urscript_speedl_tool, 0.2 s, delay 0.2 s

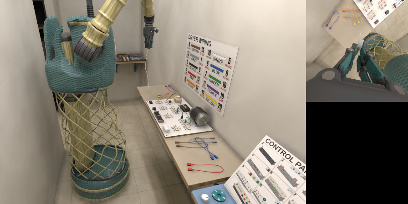R -26 300 1653, 1 100 -1, -69 0 -73, 11. Base. Camera 1589, 2 45 90, 100 -3 0

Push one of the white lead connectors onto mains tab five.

speedl(in_tool([0.000, 0.000, 0.000, 0.00, 0.00, 0.00]), a=5)
rq_move(235)
set_base([0.000, 0.000, 0.00])
